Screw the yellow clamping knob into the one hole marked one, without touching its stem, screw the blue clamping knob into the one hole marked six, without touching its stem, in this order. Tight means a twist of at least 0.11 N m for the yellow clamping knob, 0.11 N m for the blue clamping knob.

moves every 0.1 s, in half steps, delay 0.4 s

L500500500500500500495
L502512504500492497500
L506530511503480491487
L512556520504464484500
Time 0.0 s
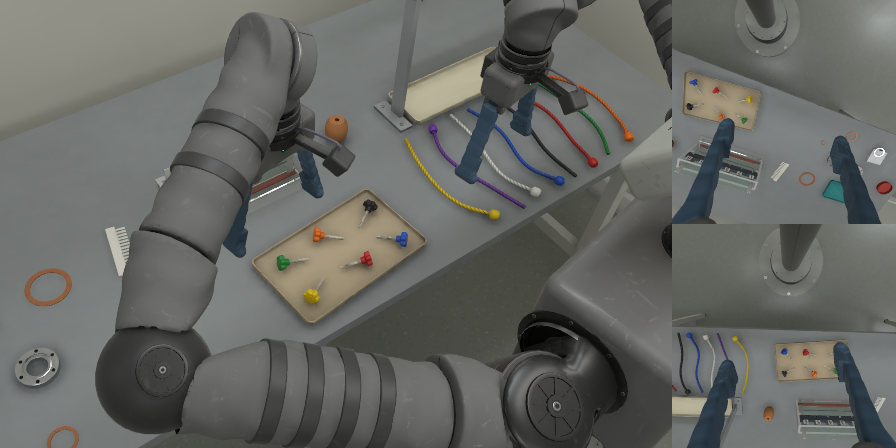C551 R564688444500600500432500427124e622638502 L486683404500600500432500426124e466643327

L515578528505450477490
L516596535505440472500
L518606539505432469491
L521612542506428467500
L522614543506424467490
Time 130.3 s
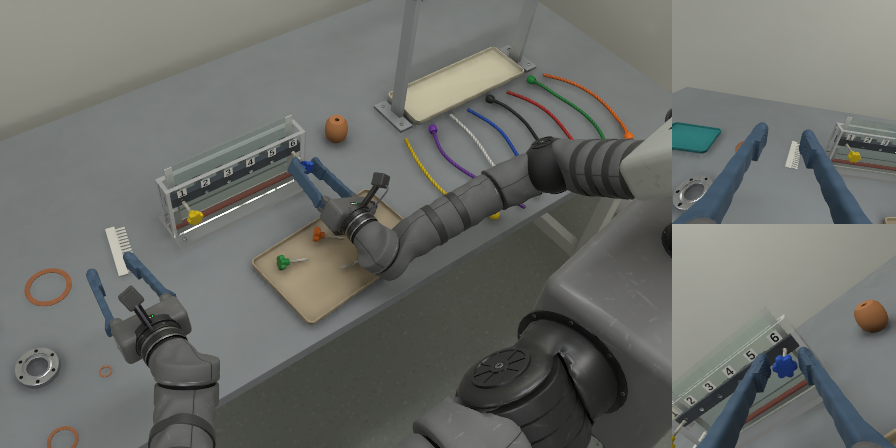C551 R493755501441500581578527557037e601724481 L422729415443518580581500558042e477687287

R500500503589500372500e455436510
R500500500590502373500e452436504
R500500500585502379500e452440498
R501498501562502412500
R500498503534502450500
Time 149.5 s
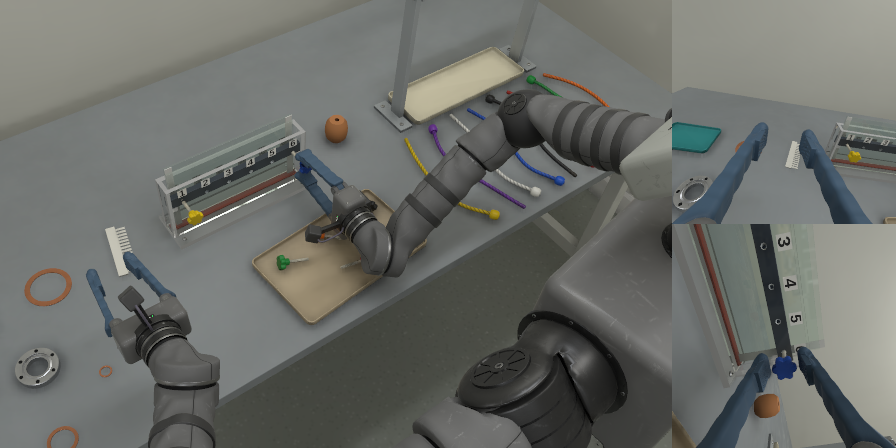C551 R492755502441499581497400497025e587705484 L422729415443518580581500558042e477687287

R500500500408500628500e544560492
R499500499408500628500e544562486
R499500499408500628500e542562482
R499500499408500628500e539560479
R499500499408500628500e538558475
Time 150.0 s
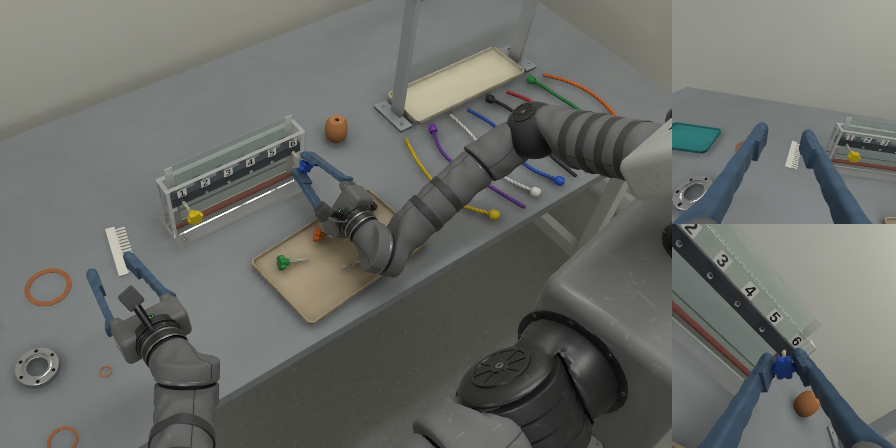C551 R492755502441500581564438546024e594714484 L422728415443517580581500558042e477687287

R499500499408500628500e535556472
R499500499408500628500e533554468
R499500499410500630500e530552465
R500500497410500630500e527552463
R500500497414500622513e525548463
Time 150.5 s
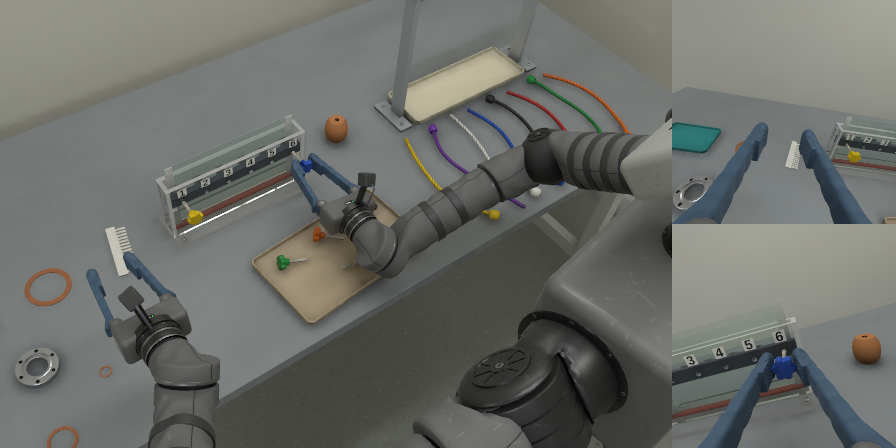C551 R492755502442500581577533555024e603727480 L422728415443517580581500558042e477687287

R500500497438500585500
R500500497471500539500
R500500497516500474500
R499500499553500424500
R499500501577500391500e475458535
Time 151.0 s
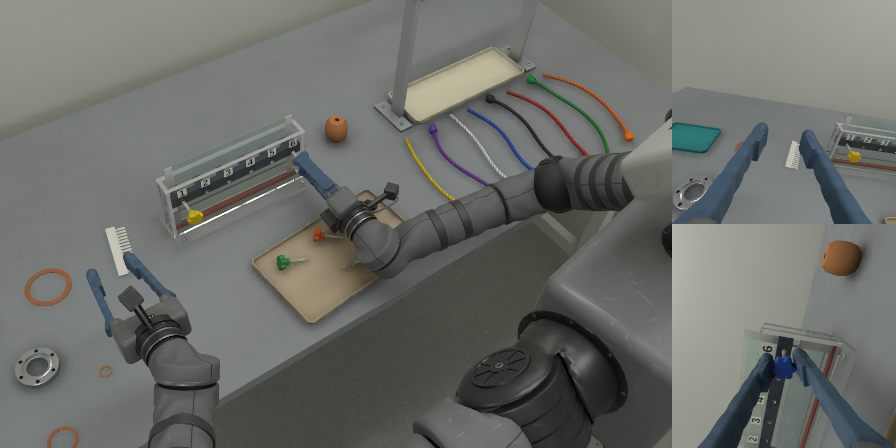C551 R492755502441500581515598511023e608736473 L422729415443518580581500558042e477687287

R499500501588500376500e470448538
R501500501590500373500e467446535
R501500501592500372500e467446532
R501500501592500372500e465444528
R500500500592500372500e461442524
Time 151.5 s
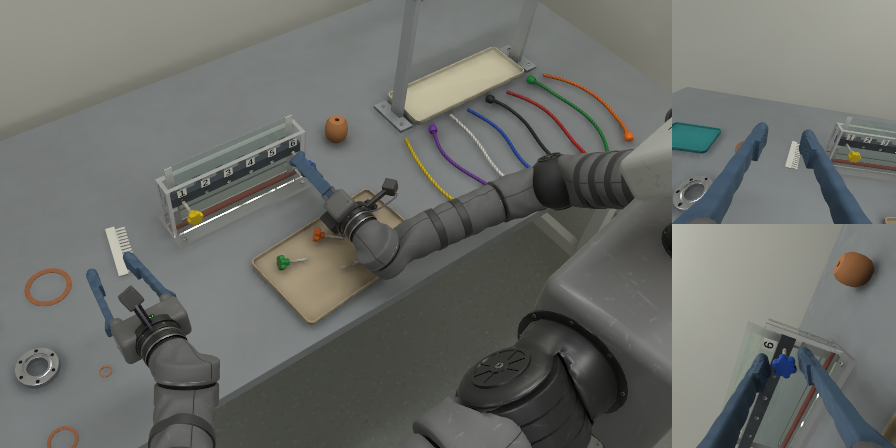C551 R492755501441500581555574540037e606732477 L422729415443518580581500558042e477687287

R500500500592502372500e458442521
R499500501589502372500e457440517
R500500503589502372500e456438514
R500500503590502370500e455438510
R500500500590500370500e453436505
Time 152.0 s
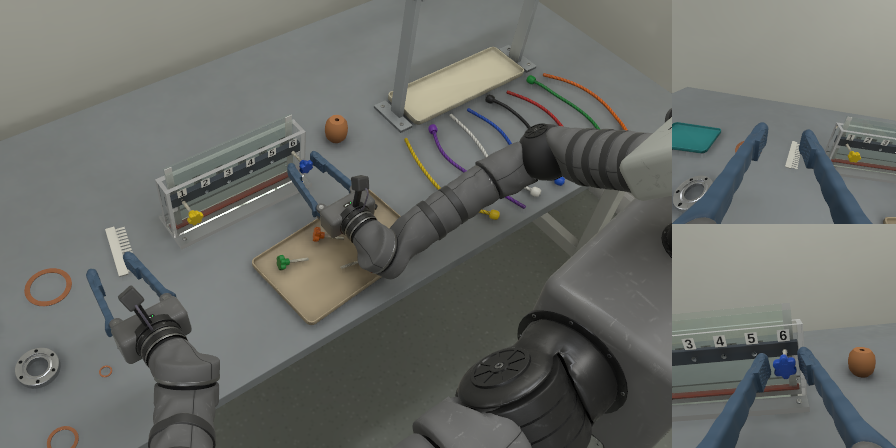C551 R492755501441499581577471556037e598720482 L422729415443518580581500558042e477687287

R500500500586500378500e455440501
R500498500562500412500e466456498
hold
R500500500512502481500
hold
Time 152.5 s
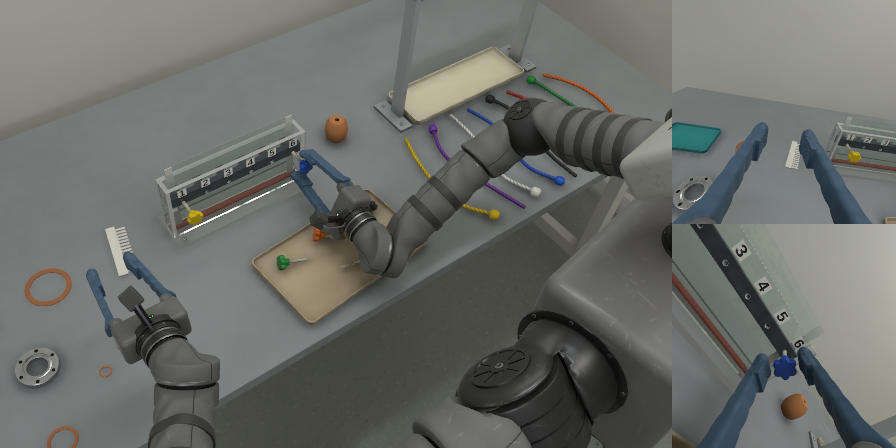C551 R492755501441499581514401510037e589708484 L422729415443518580581500558042e477687287

hold
hold
R500500503499500501483
R499500501493500510500
R499500501469500545500
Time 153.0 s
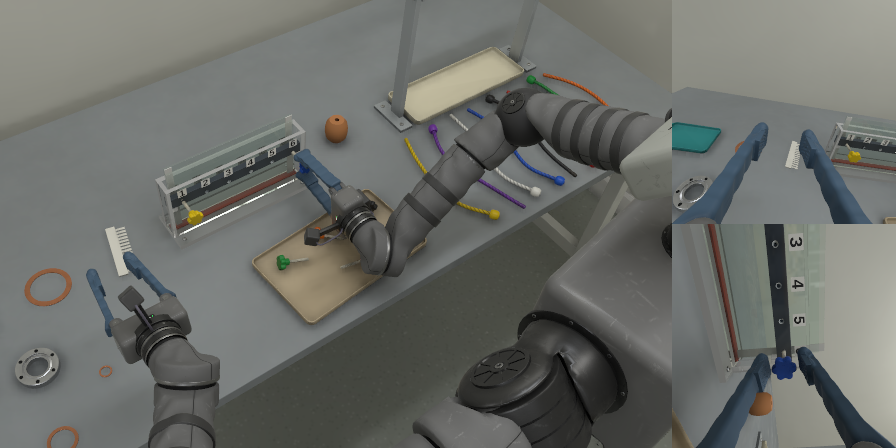C551 R492755501441500581493400494037e587705484 L422729415443518580581500558042e477687287

R500500500441500582500
R500500500422500611500e542552502
R501500501414498622500e545556499
R503502500411500628500e545558493
R501502499410500630500
R501502499408500628500
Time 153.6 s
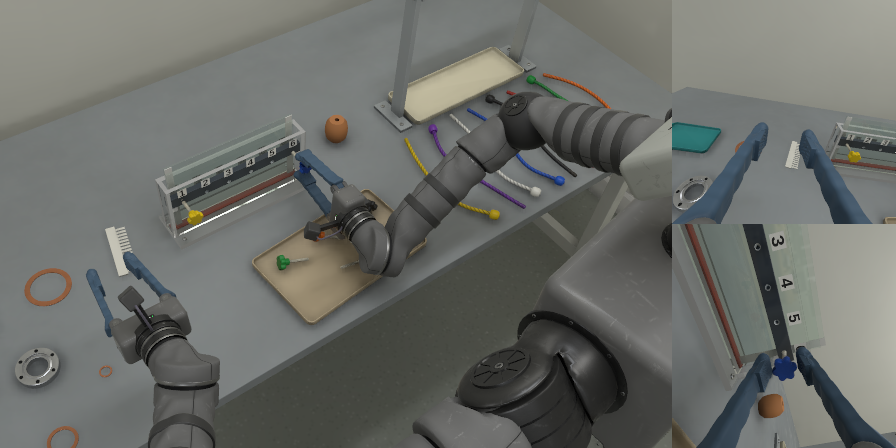C551 R492755501442500581520403515024e591710484 L422728415443517580581500558042e477687287

R501502499408500628500
R501504499408500628500e538558475
R500504497408500628500e533556471
R500504497408500628500e530554468
R500504497408500628500e529554464
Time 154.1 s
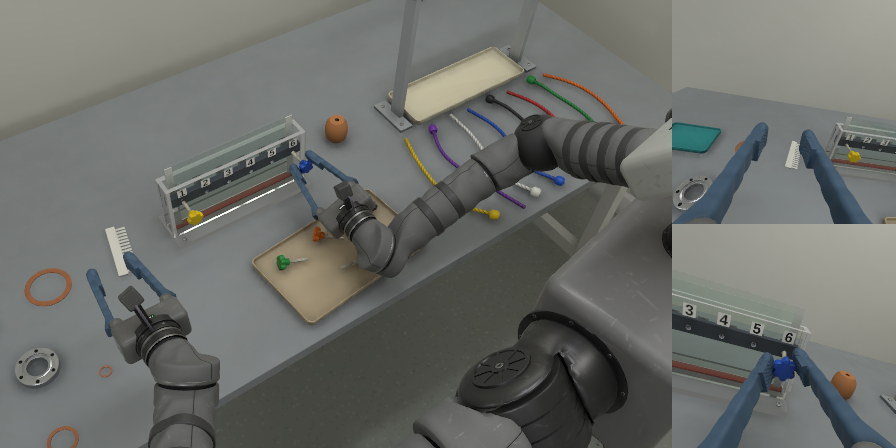C551 R492755502442500581579478557023e600722482 L422728415443517580581500558042e477687287

R498502496408500628500e527552460
R498502496412500621514e524548460
R498502496437500586500e515534470
R498500496470500540500
R498500496516500477500
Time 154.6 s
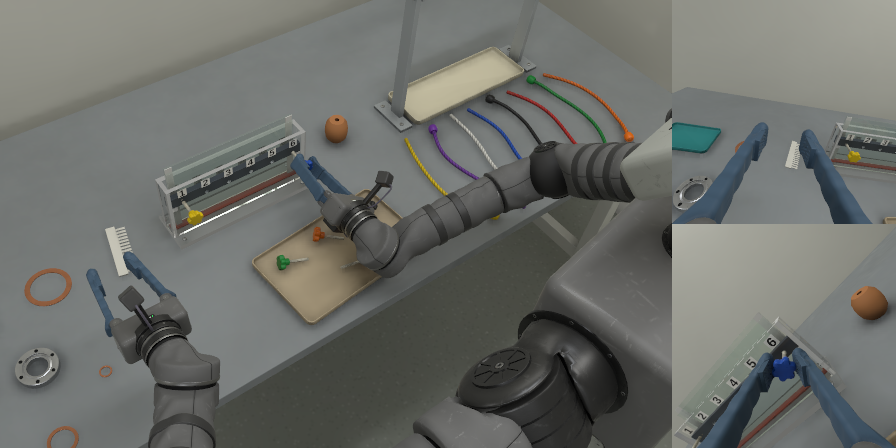C551 R492755502441500581551578537023e607733476 L422728415443517580581500558042e477687287

R498500496553500424500
R500500500577500391500e474458533
R499500501586500378500e470448538
R499500501590500373500e467444538
R499500501592500372500e467446532
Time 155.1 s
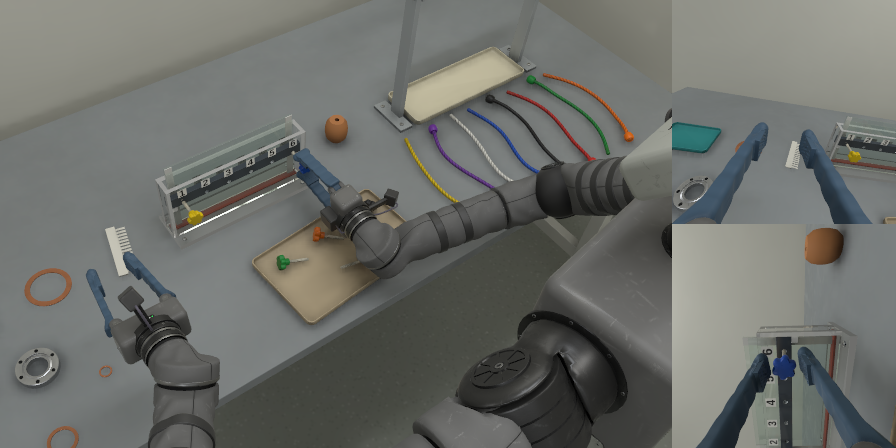C551 R492755501441500581519597514037e608736473 L422729415443518580581500558042e477687287

R500500500592500372500e465444528
R500500500590502370500e462444525
R500500500590502370500e461442521
R500500500590502370500e458440518
R501500501590500373500e458438515
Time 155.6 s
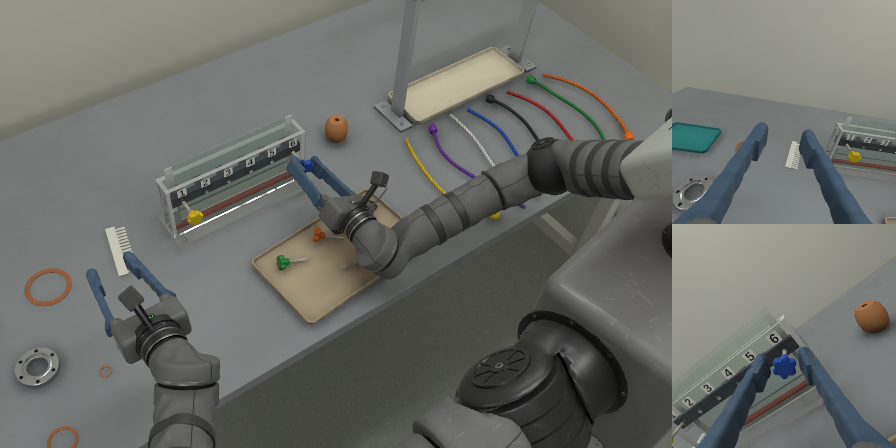C551 R492755501441500581578526557037e601725480 L422729415443518580581500558042e477687287

R500500503590500373500e456436511
R499498501589500372500e453436505
R499498501586502378483e453440500
R501498501562502412500e466456498
R501500501527502460500
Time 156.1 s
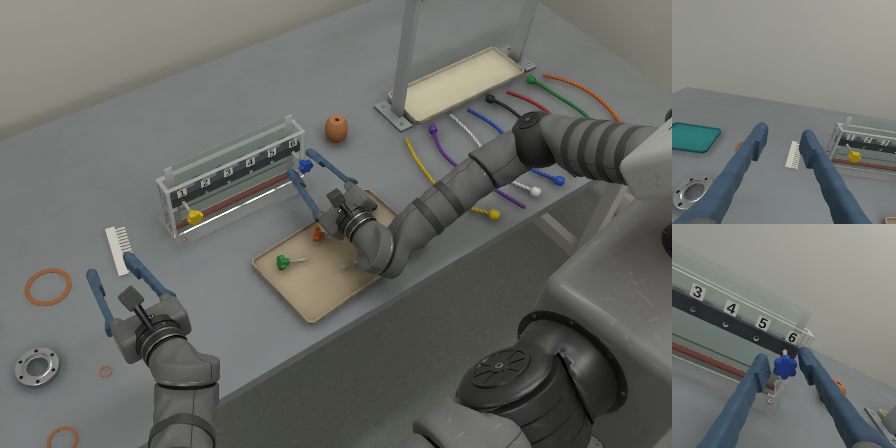C551 R492755501441499581554425539037e593713484 L422729415443518580581500558042e477687287

R501502501481502523500
R499500499444500576500
R500502500423500609500
R500500500412500624500e545560496
R500500500411500628500e544560492
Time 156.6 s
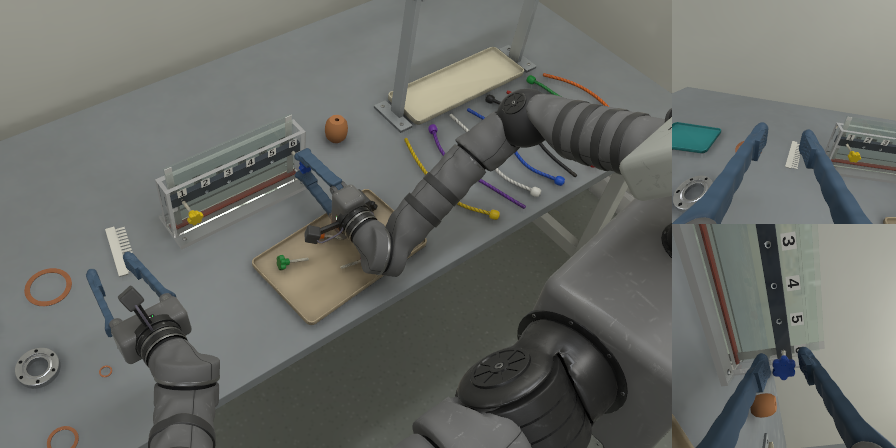C551 R492755502441500581497400497035e587705484 L422729415443518580581500558042e477687287

R501502499410500630500e542558488
R501502499410500630500e542560482
R501504499407500630500e542560479
R501504499407500630500e540560475
R500504497407500630500e536558471
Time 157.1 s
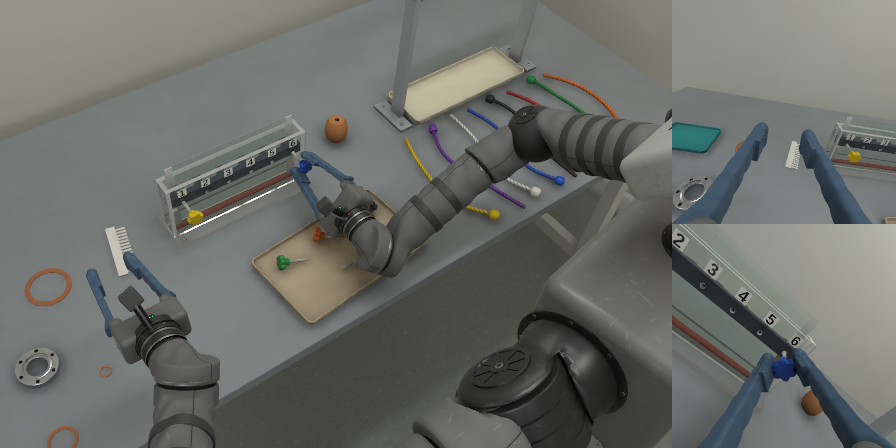C551 R492755502442500581563438546022e596717483 L422728415443517580581500558042e477687287

R500504497408500628500e533556468
R498504496410500630500e532554464
R498502496410500630500e529554461
R498502496414500622515e526548461
R498502496438500588500
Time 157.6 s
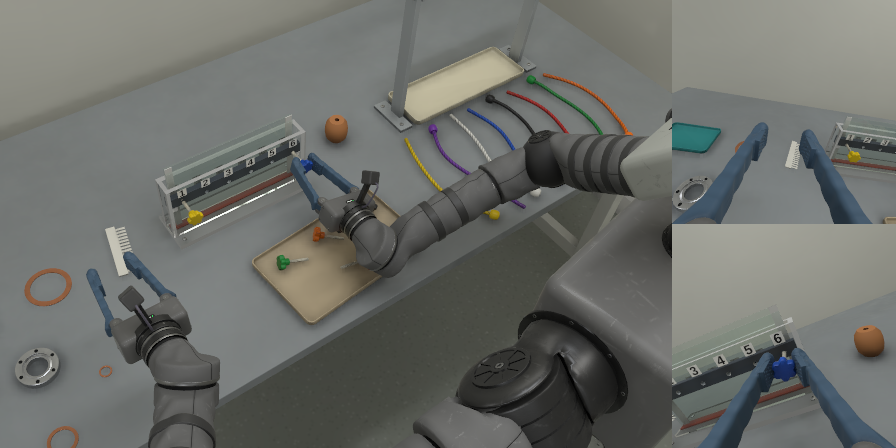C551 R492755502442500581573543552022e604729478 L422728415443517580581500558042e477687287

R498500496470500540500
R498500496516498477500
R498500496552498425500
R500500500577500391500e478458534
R500500500588500376500e470450538
